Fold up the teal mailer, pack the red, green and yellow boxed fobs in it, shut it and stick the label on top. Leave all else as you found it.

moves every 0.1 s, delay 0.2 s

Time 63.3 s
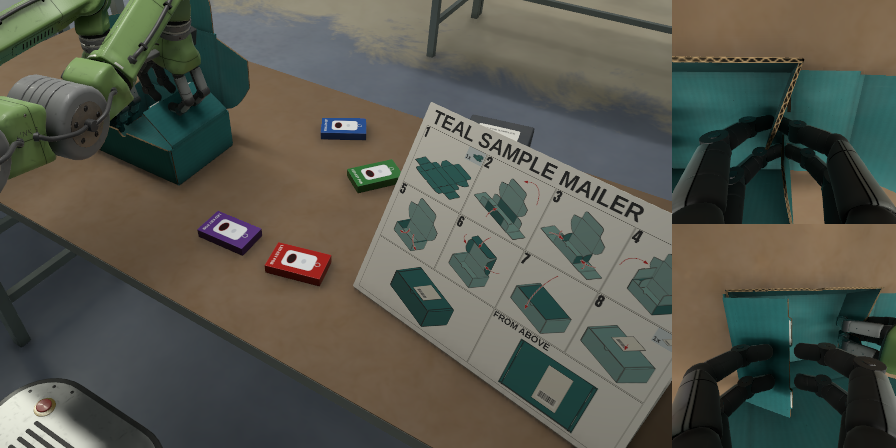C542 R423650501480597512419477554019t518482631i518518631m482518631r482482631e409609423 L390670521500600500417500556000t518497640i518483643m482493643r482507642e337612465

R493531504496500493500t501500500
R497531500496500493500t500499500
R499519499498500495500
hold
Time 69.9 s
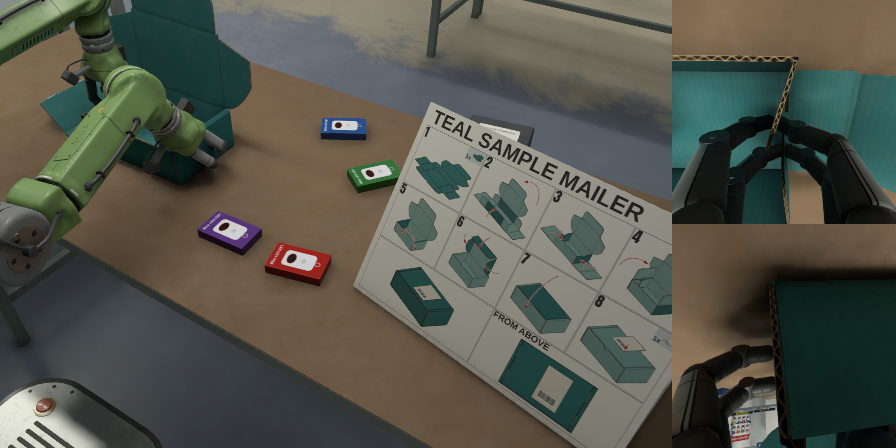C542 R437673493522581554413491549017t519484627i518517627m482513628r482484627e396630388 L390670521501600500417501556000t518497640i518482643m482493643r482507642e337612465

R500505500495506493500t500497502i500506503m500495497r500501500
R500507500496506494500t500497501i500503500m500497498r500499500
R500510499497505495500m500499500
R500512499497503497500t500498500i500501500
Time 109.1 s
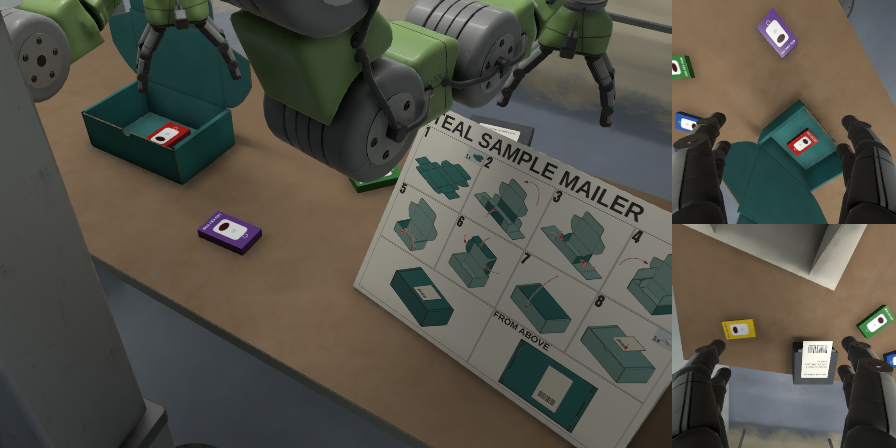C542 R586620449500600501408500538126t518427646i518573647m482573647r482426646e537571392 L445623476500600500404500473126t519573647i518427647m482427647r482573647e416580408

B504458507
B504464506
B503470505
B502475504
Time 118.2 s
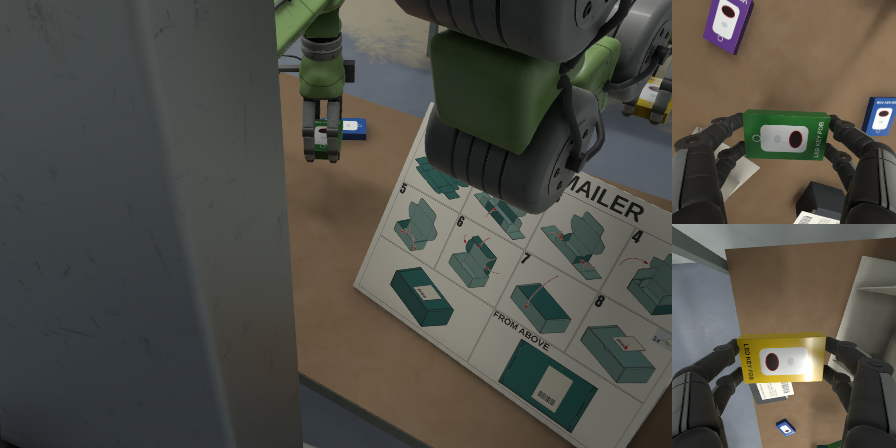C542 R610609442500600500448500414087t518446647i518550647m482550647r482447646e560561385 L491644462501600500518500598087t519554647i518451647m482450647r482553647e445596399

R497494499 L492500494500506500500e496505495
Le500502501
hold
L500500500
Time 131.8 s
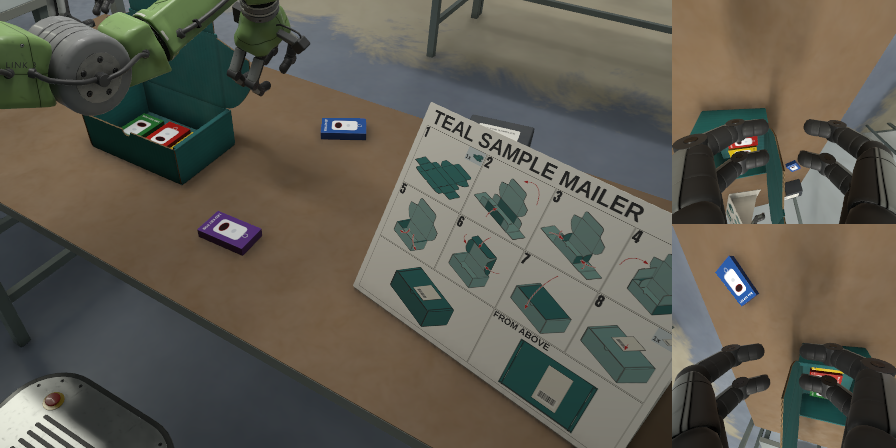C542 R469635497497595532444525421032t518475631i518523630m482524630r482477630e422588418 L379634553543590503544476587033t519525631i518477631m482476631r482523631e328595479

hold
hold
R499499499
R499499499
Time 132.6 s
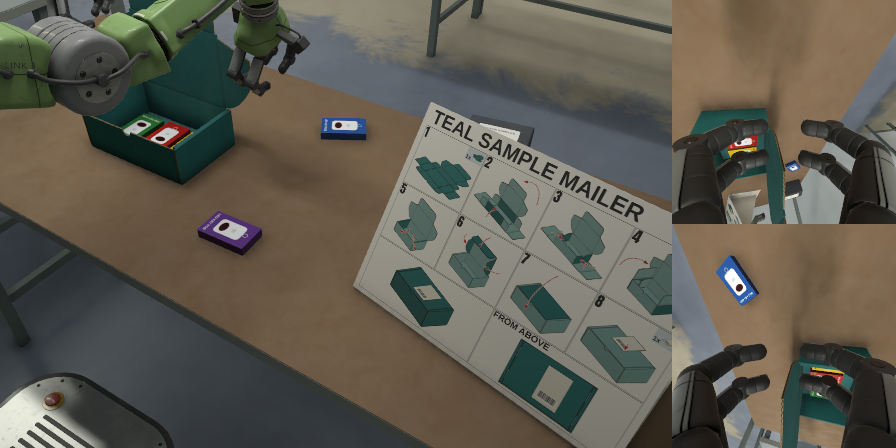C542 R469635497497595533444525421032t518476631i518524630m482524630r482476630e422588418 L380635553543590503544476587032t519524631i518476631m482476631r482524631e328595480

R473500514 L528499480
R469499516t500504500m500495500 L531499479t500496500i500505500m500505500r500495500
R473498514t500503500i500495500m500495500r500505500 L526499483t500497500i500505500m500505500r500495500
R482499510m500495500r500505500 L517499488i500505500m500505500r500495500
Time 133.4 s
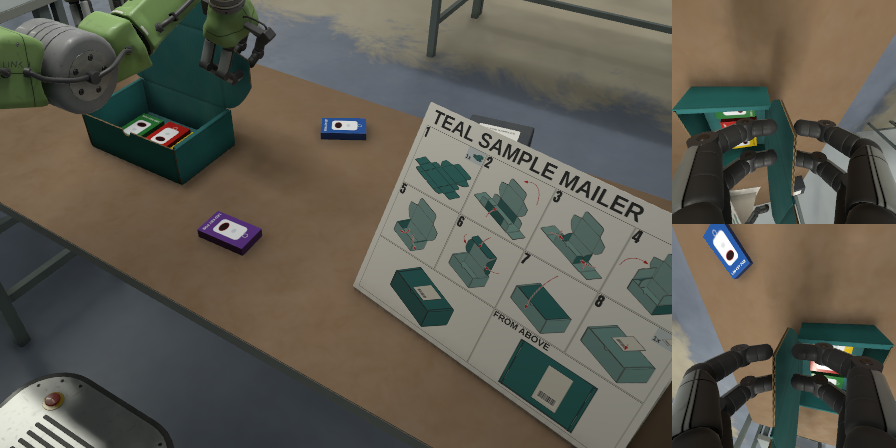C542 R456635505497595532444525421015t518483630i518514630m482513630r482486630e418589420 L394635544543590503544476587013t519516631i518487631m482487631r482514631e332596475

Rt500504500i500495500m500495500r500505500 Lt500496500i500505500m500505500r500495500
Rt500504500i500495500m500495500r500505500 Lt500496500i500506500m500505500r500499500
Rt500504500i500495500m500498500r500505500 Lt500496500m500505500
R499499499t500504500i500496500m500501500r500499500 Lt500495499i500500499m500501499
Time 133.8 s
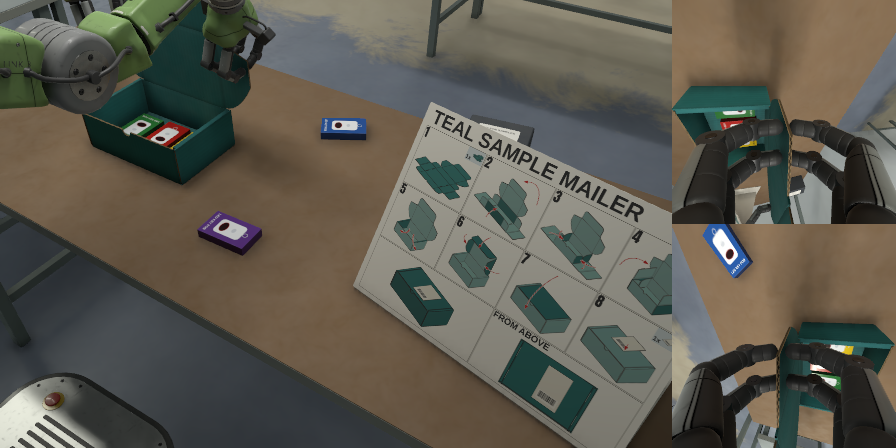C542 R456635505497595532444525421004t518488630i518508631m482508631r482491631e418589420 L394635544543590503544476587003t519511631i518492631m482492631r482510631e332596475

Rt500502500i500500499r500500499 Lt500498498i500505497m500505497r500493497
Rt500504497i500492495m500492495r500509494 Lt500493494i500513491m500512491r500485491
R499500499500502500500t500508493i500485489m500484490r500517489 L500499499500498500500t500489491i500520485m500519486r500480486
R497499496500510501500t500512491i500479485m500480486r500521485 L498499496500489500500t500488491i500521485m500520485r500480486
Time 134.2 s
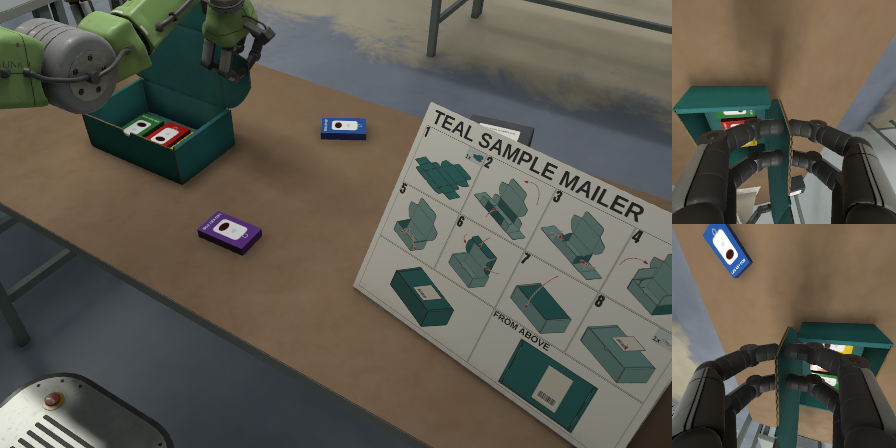C542 R456635505497595532444525421001t518491631i518508631m482508630r482491631e418589420 L394635544543590503544476587000t519509630i518493631m482493631r482509631e332596475

R495498493499520501500r500520487 L496499492499480501500
R493499491498527502500t500510493i500481486m500481487e491501494 L496499489498474501500t500490493
R492499491498529502500 L496499488497472501500m500519487r500481488e497506482
R491500491498530504500i500481485 L497500487496471500500e497507484
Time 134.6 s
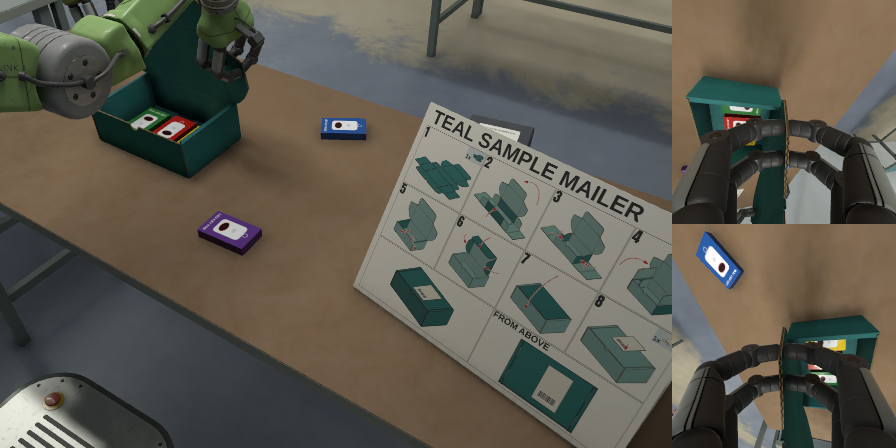C542 R454635503503595531425523437000t518492629i518506631m482507630r482492630e415590417 L393634542540591512521479595000t519508630i518494631m482494630r482508630e331597469

R489501492498531505500 L498501486495470500500e497507484
R489499494499532505500 L499499487495469499500
R487501494500532505500 L500501486495469497500
R486501494502532506500 L501501485496469495500
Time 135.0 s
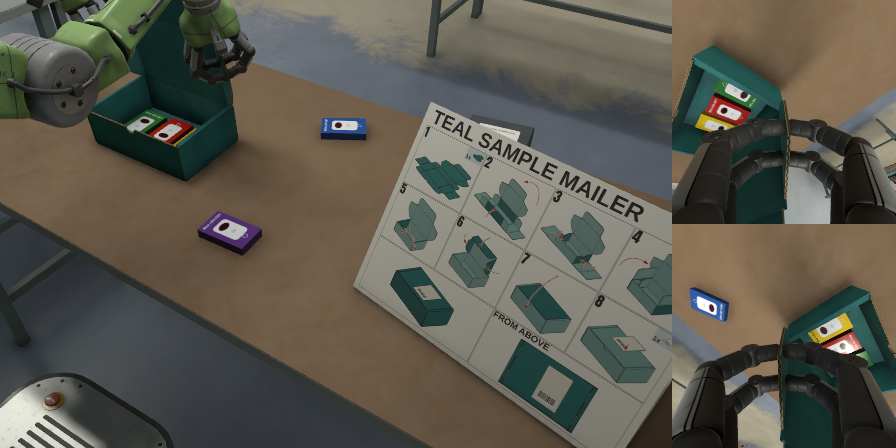C542 R449635500509596526404515476000t518492630i518506631m482507630r482492630e412592416 L392635536534592521478486597000t519509630i518494631m482494630r482508630e329600462

R486501495504532506500e493504494 L502501485497470494500
R486502495506530506500e492504490 L503502485499471492500
R486503496508529505500 L503503485500472491500
R486504496509527503500 L503504485502474491500
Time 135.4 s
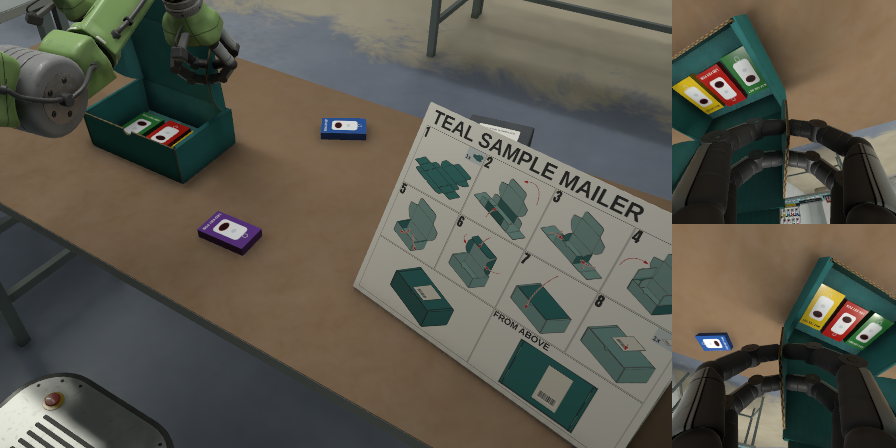C542 R444636498512596527402507521000t518492629i518506631m482507630r482493630e408594412 L393635531531590531438494578000t519509630i518494631m482494631r482508630e326601454

R487504496510524499500 L502504486505477491500
R488507493513517496500 L499507486509483490500
R489510489516510493500 L495510485513490489500
R490513486518505491500 L493513485517495488500
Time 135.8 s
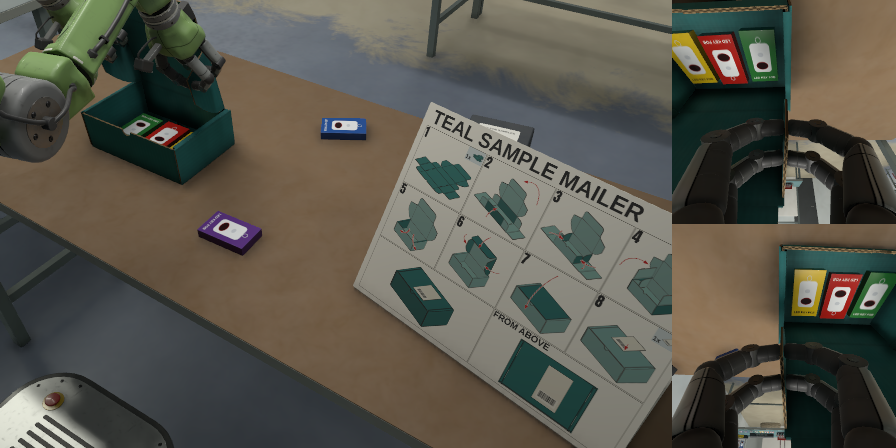C542 R439638497523590536415501553000t518492629i518506631m482507630r482493630e403599402 L393638526530583547415500553000t519508629i518494631m482494631r482508630e319603446

R491514486519502490500 L492515486518499488500
R492516486519500489500 L491516487519500488500i500520484m500520485
R493517488518500489500 L492517489519500489500
R495519489518500489500 L493519491519500489500
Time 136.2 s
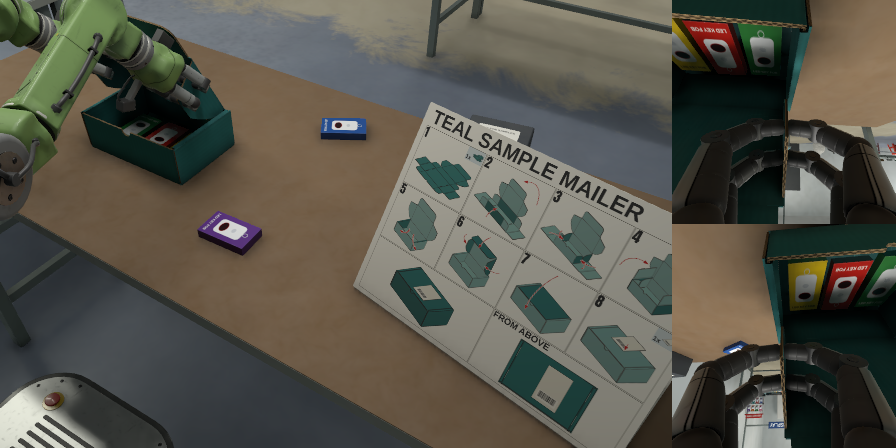C542 R435643492537574556417499556000t518492629i518506631m482507631r482493630e398604382 L391643521540562567413502550000t519508629i518494631m482494631r482508630e303606434

R496519491518500489500t500510494i500480484m500480485r500519488 L493519492518500489500
R496519492517500490500 L495519493516500489500
R496517494515500491500 L497517494514500491500
R498511497509500495500 L498510496509500494500
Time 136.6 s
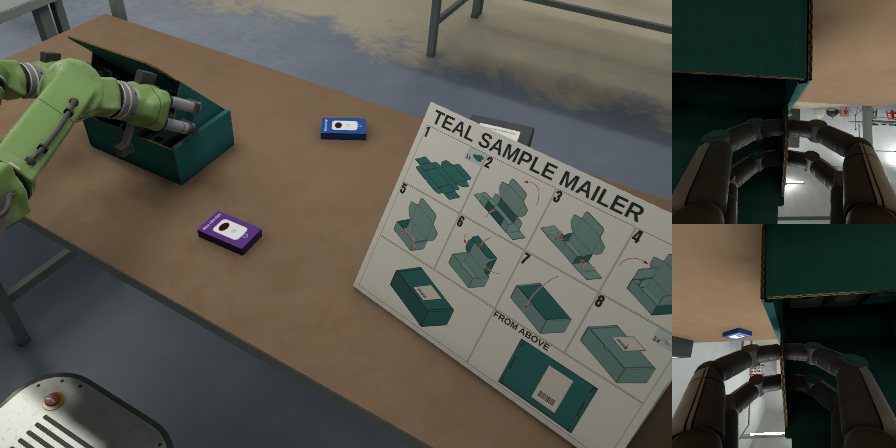C542 R433650489547551572417498556000t518492629i518506631m482507631r482493631e398606368 L389649517548536580414502551000t519509629i518494631m482494631r482508630e294608430

R499504499
R500501500501500500500
hold
hold
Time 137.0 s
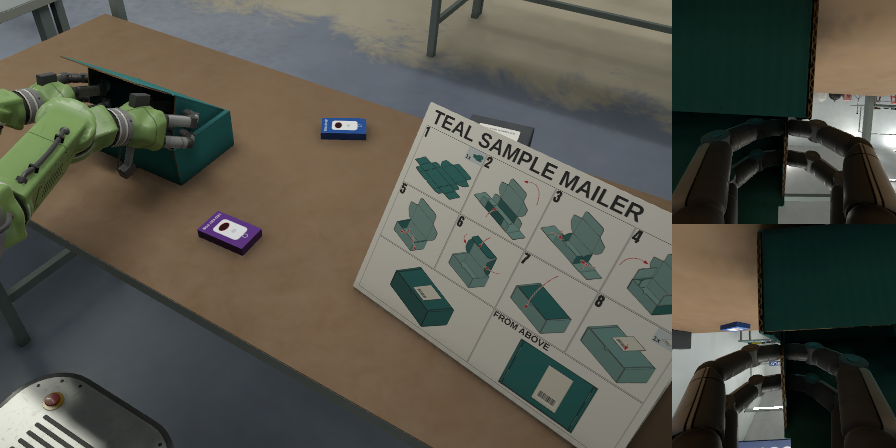C542 R433652488549542576416497555000t518492629i518506631m482507631r482493631e399607366 L388652516550528582414503551000t519508629i518494631m482494631r482508631e293609430

hold
Lt499490494m500520484
L500500501
hold
L500499501
hold
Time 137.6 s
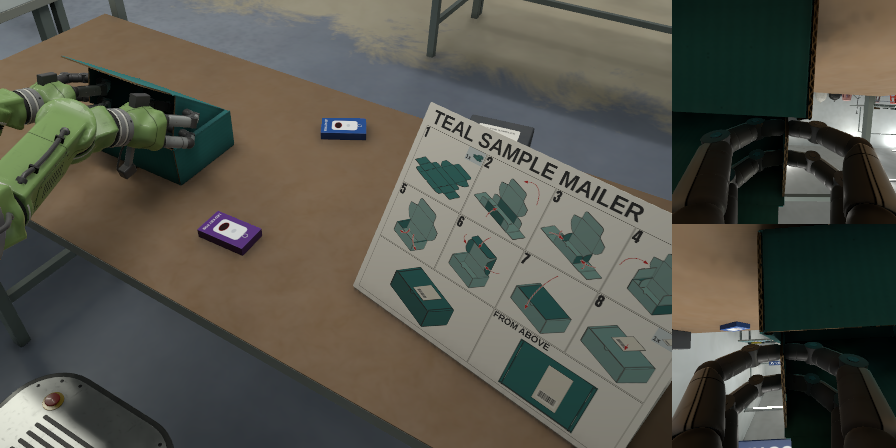C542 R433652488549542576416497555000t518492629i518506631m482507631r482493631e399607366 L388652517550528582414503551000t518508629i518495631m482494631r482508631e293609430

Rt500509495m500480484
L500500500
Rt500505498i500489493m500489493r500510495
Rt500500499i500499500m500499500r500501500
Rt500499500i500501500m500501500r500499500
Rt500498500i500502500m500502500r500498500
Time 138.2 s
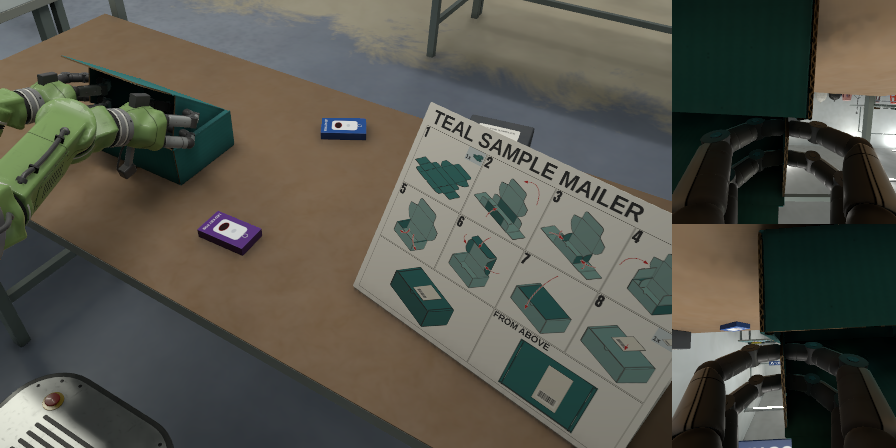C542 R433652488549542576416497555000t518491630i518506631m482507631r482493631e399607366 L388652517550528582414503551000t518508630i518495631m482494631r482508631e294609430

Rt500498500i500503500m500502500r500498500
R500500500t500498500i500503500m500503500r500498500
Rt500491502i500510500m500509500r500491500
Rt500486501i500515500m500514500r500486500
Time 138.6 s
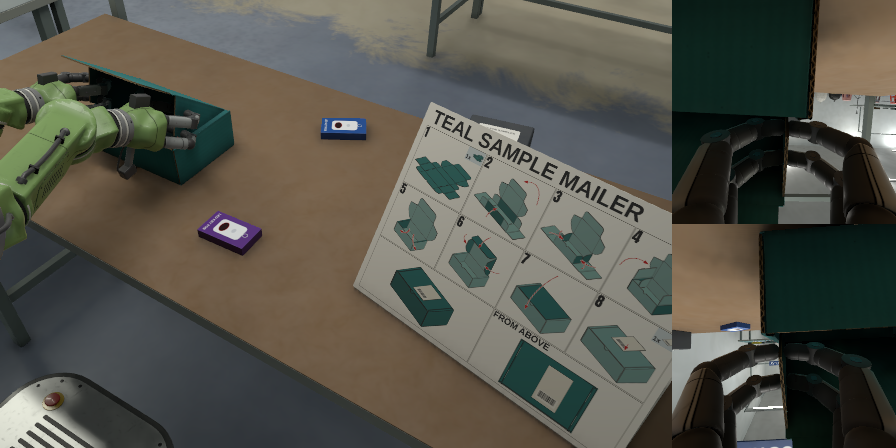C542 R433653488549542576417497555004t518488630i518509631m482510631r482490631e399607366 L388652517550528582414503551000t518508629i518495631m482494631r482508631e293609430

Rt500483500i500518500m500517500r500483500
Rt500487500i500515500m500515500r500485500 Lt501491495i500520483m500520483
Rt500493500
Rt500498500m500505499
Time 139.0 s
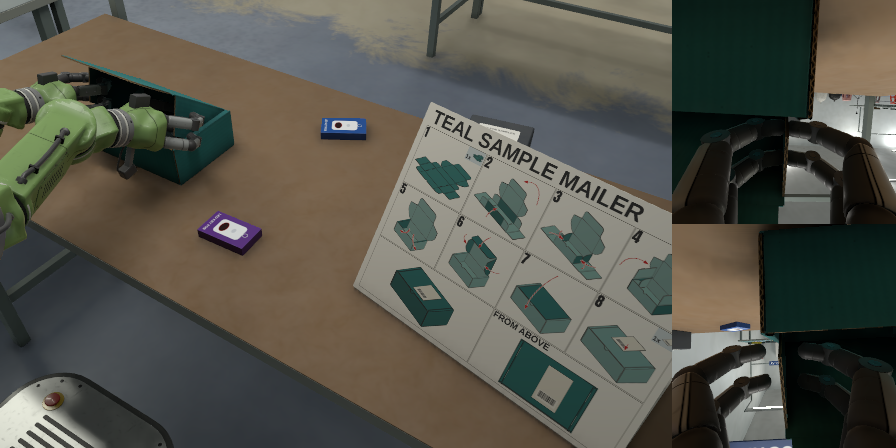C542 R433652488549542576417497555040t518471631i518527631m482527631r482473631e399607366 L388652517550528582414503551000t518509630i518495631m482494631r482508631e293609430

hold
hold
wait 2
R497496495
R491489486
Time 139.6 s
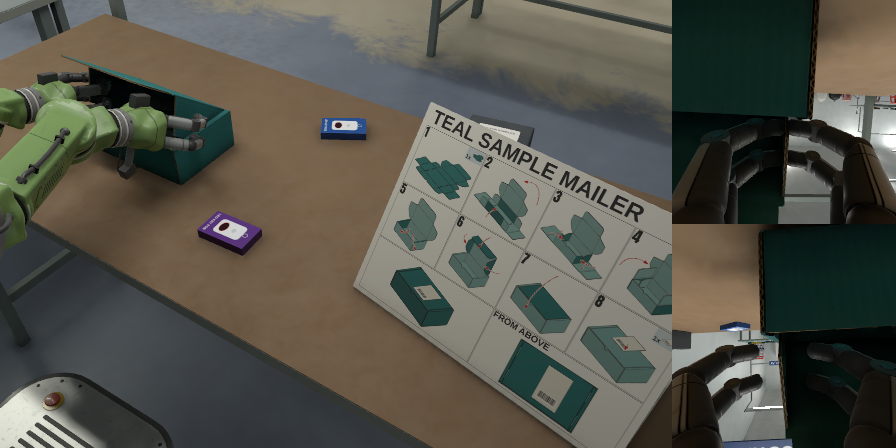C542 R433652488549542576417497555046t518469631i518531631m482532630r482468631e399607366 L388652517550528582414503551000t519509630i518495631m482494631r482508630e294609430

R488481480497497498500
R490474480491492493500
R493473484486488490500
R495475488483484488500
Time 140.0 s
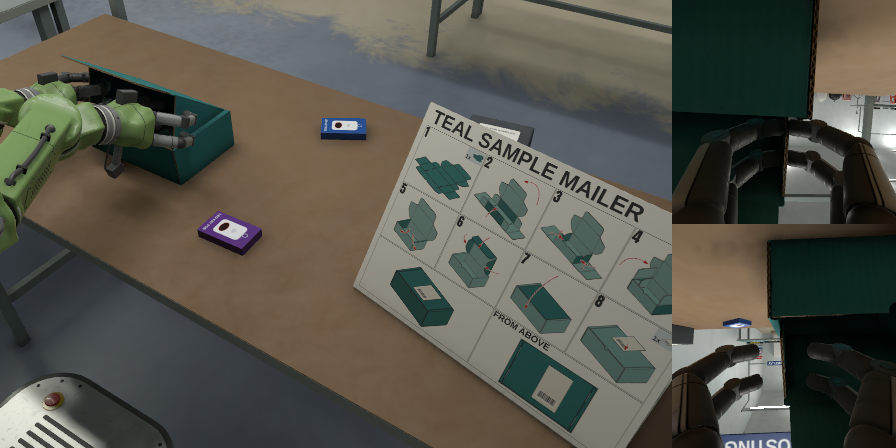C542 R429645481547545576414504550046t518469631i518531631m482532630r482468631e400603358 L388652517550528582414503551000t519509630i518495631m482494631r482508630e294609430

R496479492482482487500
R496484495482480487500
R496487497482480487500e490498505 Lm500520482r500482488
R497488498482480487500e492504510
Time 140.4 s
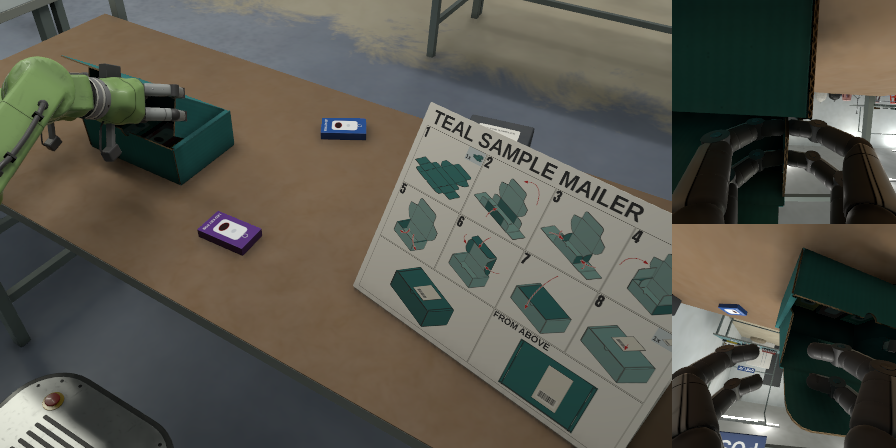C542 R427637477536557573407530523046t518469631i518531631m482532630r482468631e396597355 L388652517550528582414503551000t519509630i518495631m482494631r482508630e294609430

R496488499482479488500e495503514
R496488498482479488500e498502517
R491487501482480487500e505504521
R481484505481480487500
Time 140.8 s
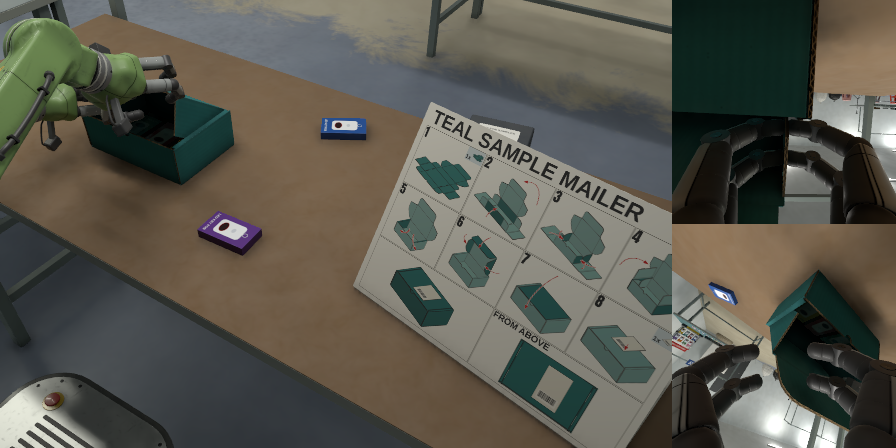C542 R425632476527570566413547485046t518469631i518531631m482532630r482468631e394598360 L388652517550528582414503551000t519509630i518495631m482494631r482508630e293609430

R472484512481480486500
R466487518482480486500
R465492521482480487500
R466499522481481488500
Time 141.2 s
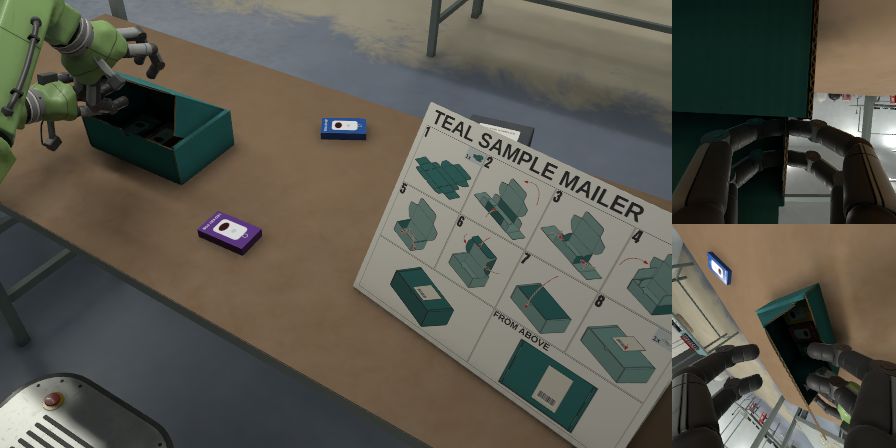C542 R414626480524581553434554448046t518469631i518531631m482532630r482468631e400599374 L388652517550528582414503551000t519509630i518495631m482494631r482508630e293609430

R473506514485485490500
R483513499
R490518488
R493518486
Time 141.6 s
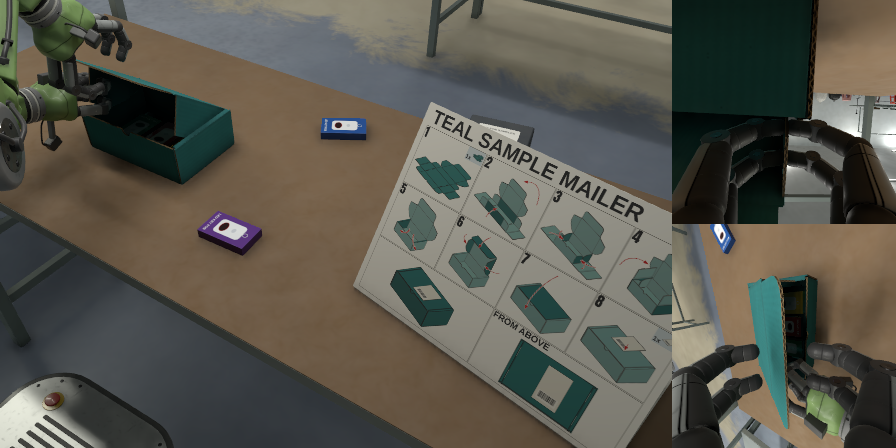C542 R403628486527587541454549426046t518469631i518531631m482532630r482468631e400597388 L388652517550528582414503551000t519509630i518495631m482494631r482508630e293609430

R494517488
R495518491
R496520493
R498521496
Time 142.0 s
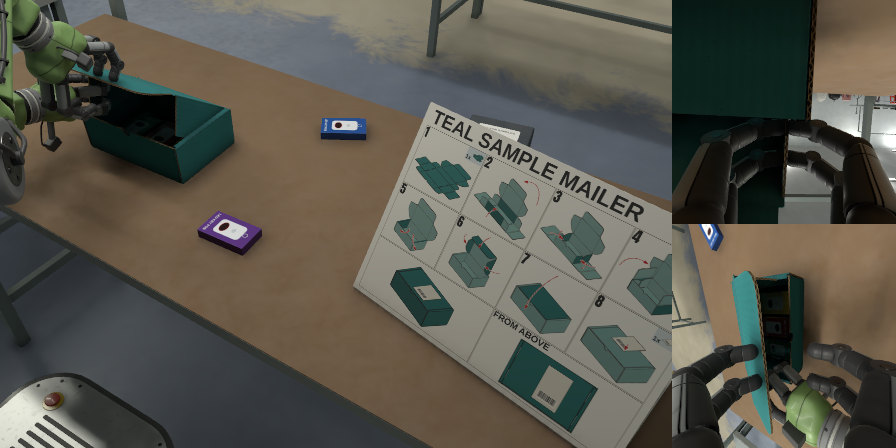C542 R400636481526587542454549426047t518468631i518531631m482532630r482468631e402599382 L388652517550527582414503551000t519509630i518495631m482494630r482509630e293609430

R499517497r500501500
Rt500501500
R501497500
R502483502t500502500r500502500
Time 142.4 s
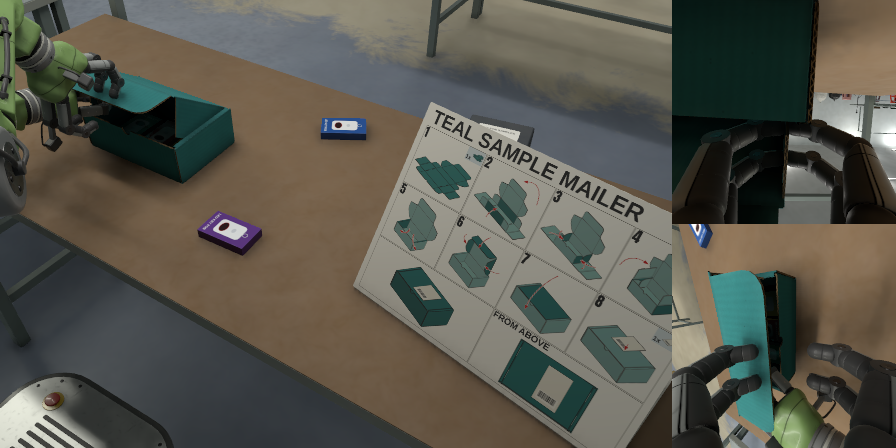C542 R399641480526587542454550427047t518468631i518531631m482532630r482467631e402600380 L388652517550527582414503551000t519509630i518495631m482494630r482509630e294609430

R501474501
R497474495
R496481493
R498491496t500499500
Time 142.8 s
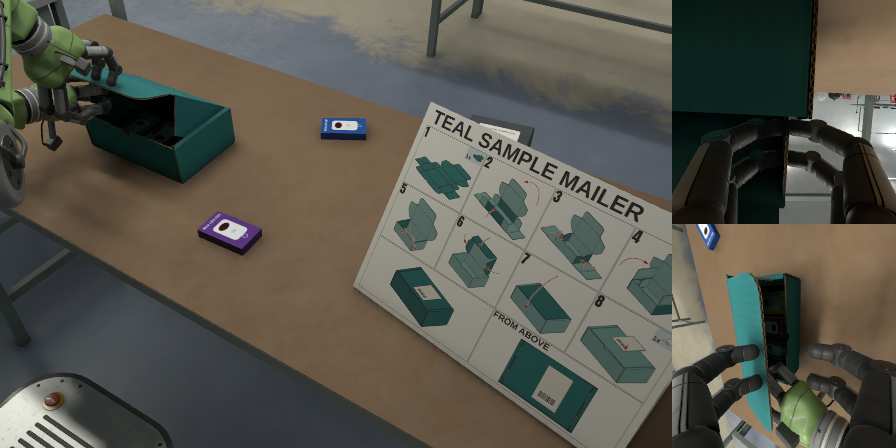C542 R399632480526587541453549426046t518469631i518531631m482532630r482469631e402598382 L388652517550527582414503551000t519509630i518495631m482494630r482509630e294609430

Rr500499500
hold
R500500499
R494499499499500500500 Lt500495498i500511492m500511492r500490495
R483499500 Lt500499500i500501500m500501500r500499500
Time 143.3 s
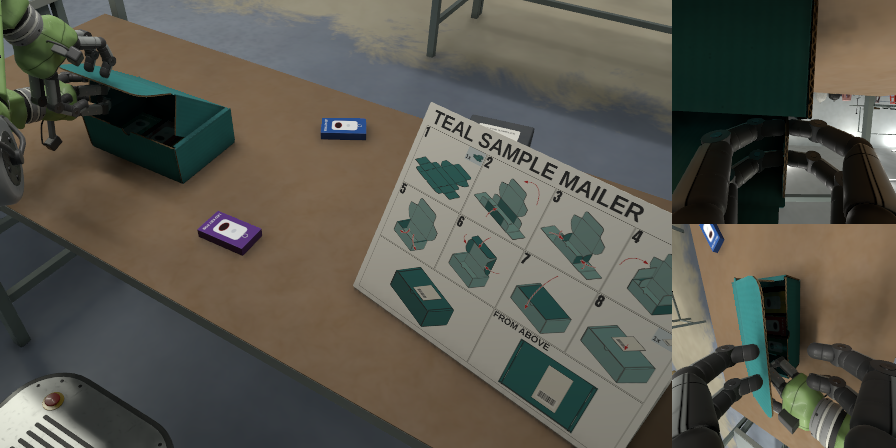C542 R399630479526587541453549426047t518468631i518531631m482532630r482468631e402597382 L388652517550528582414503551000t519509630i518495631m482494630r482509630e294609430

R476498502498500501500 Lt500501500i500499500m500499500r500501500
R473498502498500502500 Lt500502500i500498500m500498500r500502500
R480495503498500502500 Lt500502499i500498499m500498499r500502499
R493491505497500502500 Lt500503499i500497499m500498499r500503499
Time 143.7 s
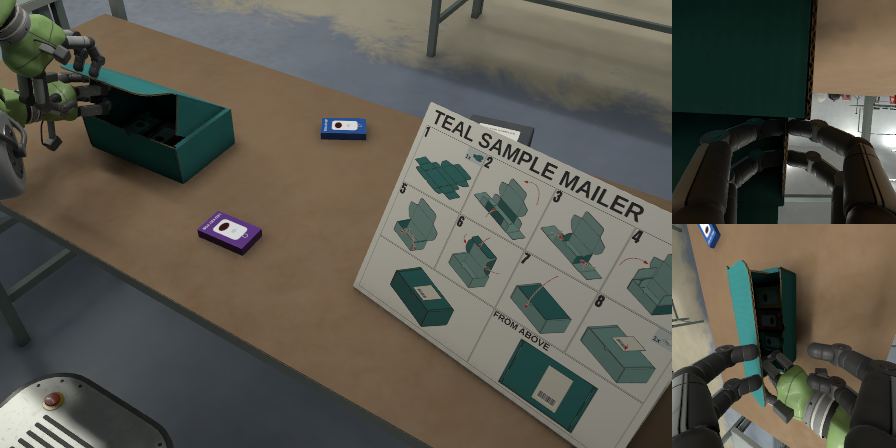C542 R391630479525588539453547425047t518468631i518531631m482532630r482468631e401597387 L388652517550528582414503551001t519510630i518493631m482493631r482510631e293609430

R503488507496500503500 L498494494t500509500i500489500m500490500r500508500
R506488507496500503500 L492486485t500514502i500484500m500485500r500514500
R506487507497499502500 L488484482498502505500t500510501r500511500
R505486507497500502500 L487489486493506514500t499504501m500492500r500506500
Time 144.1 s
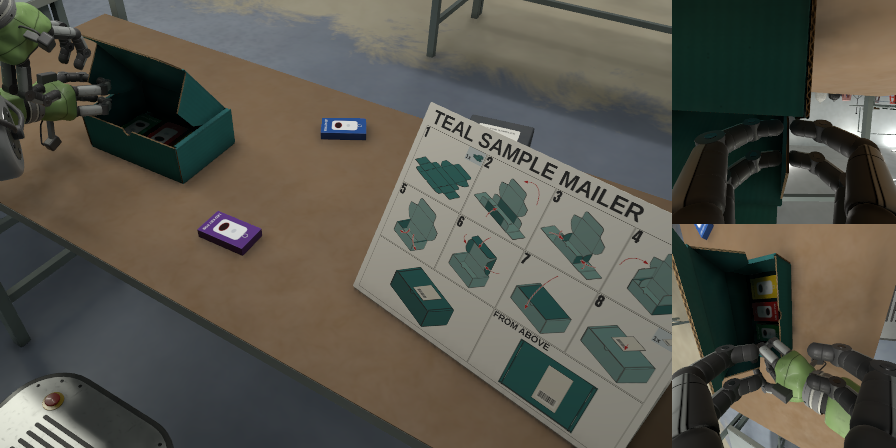C542 R389626482522591535451542423047t518468631i518531631m482532630r482468631e399595392 L387650515550528582414503551015t519517630i518487630m482487630r482515630e290608430

R504488507497500502500 L489493492490510520500
R504489507497500502500 L491495497490512522500t500499499
R505489507497500502500 L492496499490512523500t500500499
R506488507497500502500 L493497500488513524500
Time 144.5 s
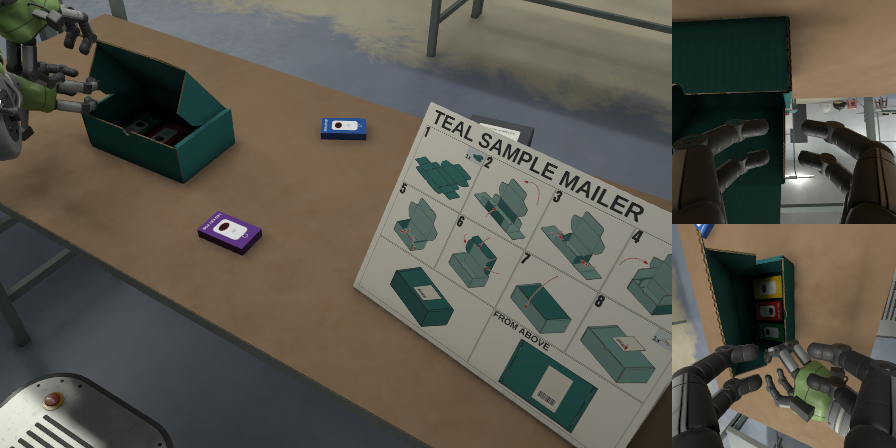C542 R390621485519593531450537421047t518468631i518531631m482532630r482468631e398592398 L382647510549546573420491560032t518524631i518476630m482476630r482524630e287602424

R505488507497500502500 L493499500486516524500
R503492504498500501500 L490501501485520522500
L488502502485523518500
L488504503484525516500
